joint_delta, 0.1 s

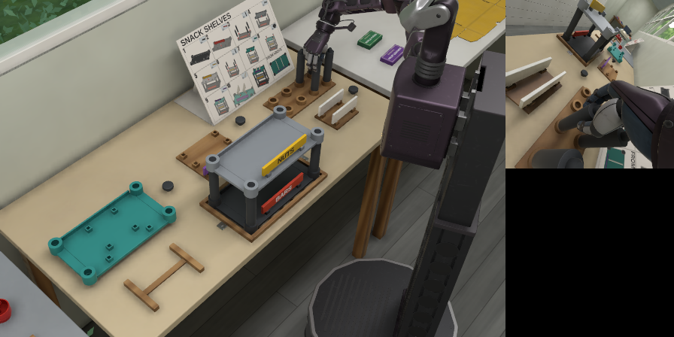R joints 101 78 -125 73 -41 66 84, 414 -425 122, 0 0 -100, 30 95 0, 22, tips 13 21 105, 20 56 106, 5 56 106, -8 34 55, -18 33 50. Torso joints 685. Base. Camera 29 1295 1405, 23 -66 -71, -94 -34 1

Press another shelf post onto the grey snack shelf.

R501500500501499500501484t501517495i499491498m500492497r500500498l501500498
